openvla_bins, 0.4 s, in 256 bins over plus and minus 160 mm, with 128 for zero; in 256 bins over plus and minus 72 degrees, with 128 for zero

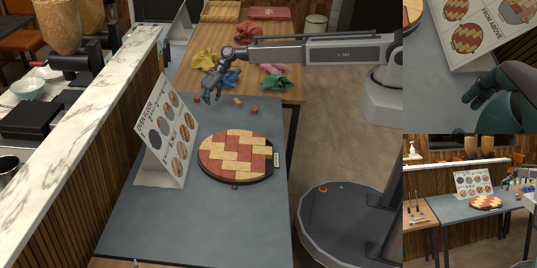R 51 -161 1692, 2 81 58, -82 35 -46, 35, tips 15 23 122, 24 73 123, 6 73 123, -8 31 78, -18 32 70. Base. Camera 1745, -2 -81 -59

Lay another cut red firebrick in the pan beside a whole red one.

88 93 184 129 145 140 97 128 128 128 128 128 128 128 128 128 128 128 128 128 128 128 128 128 128
